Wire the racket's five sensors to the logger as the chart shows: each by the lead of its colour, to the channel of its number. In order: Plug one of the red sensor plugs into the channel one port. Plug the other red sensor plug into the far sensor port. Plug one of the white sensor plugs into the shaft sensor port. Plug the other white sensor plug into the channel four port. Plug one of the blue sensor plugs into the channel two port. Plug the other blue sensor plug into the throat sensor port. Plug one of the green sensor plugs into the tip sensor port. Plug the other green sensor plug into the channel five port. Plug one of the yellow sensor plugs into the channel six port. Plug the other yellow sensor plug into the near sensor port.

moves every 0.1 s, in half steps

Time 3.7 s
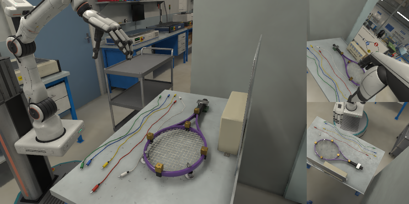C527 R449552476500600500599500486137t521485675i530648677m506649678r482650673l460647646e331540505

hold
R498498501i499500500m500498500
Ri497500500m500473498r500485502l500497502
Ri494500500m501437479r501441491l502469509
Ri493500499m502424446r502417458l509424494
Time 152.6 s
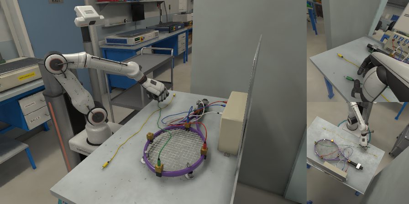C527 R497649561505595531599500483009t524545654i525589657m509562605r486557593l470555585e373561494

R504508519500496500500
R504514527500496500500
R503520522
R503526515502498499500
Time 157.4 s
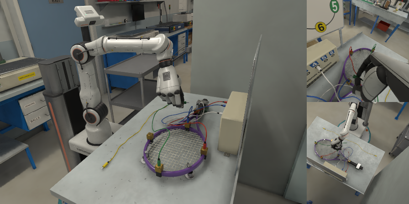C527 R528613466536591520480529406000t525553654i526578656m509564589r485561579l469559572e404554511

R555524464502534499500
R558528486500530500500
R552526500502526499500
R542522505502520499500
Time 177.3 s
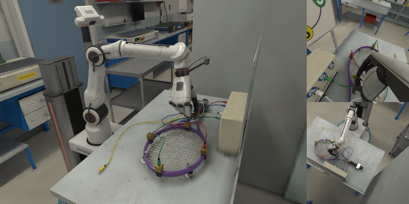C527 R541622456541591513457531415000t524552655i526578657m509564588r486561579l469560572e424557506

hold
hold
R503502498500502500500
R508506494
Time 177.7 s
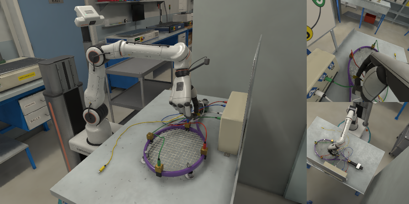C527 R541622456541591512457531415000t524552655i526578657m509564588r486561579l469560572e424557506

R518512490501502502500
R524514486501504502500
R530516484501504502500
R532514483i501493496
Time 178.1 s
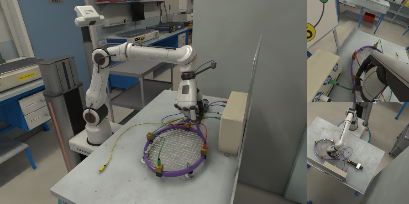C527 R547626453539591512454531417000t524552655i526578657m509564588r486561579l469560572e431559504

R530510484500502500500t501504499i501495498m500499503r500499502l501499502
R526506484m500498505r500498504l501498504
R522502487m500498506r500498505l501498504
R520500486t500505498m500499505r500499504l501499504
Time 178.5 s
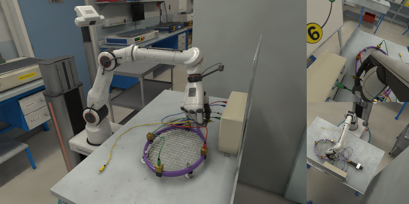C527 R553628450539591512453531417000t524552655i526577657m509562594r486559584l469558576e439562501

R516500489
R516500491
R513498494l501500500
R508496494m500501499r500500499l500500499
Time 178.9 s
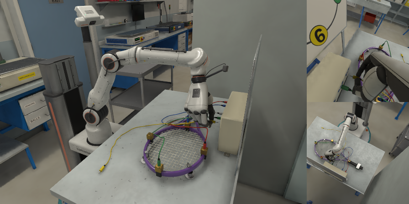C527 R557628448539591512453531417000t524552655i526577657m509562596r486559585l470557577e443564500

R505498497
hold
hold
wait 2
R499498498
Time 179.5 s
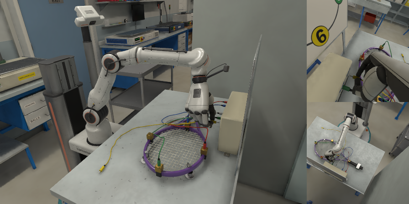C527 R558628448540591512453531417000t524552655i526577657m509563595r486559585l469557577e444564499

hold
hold
hold
R499498498500502500500
R500496497
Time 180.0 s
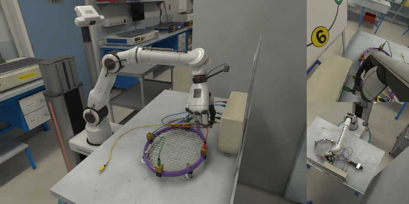C527 R558628447540591511453531417000t524552655i526577657m509563595r486559585l469557577e444565499

R502498496501504502500
R504498495501506502500
R507500495
R505498497
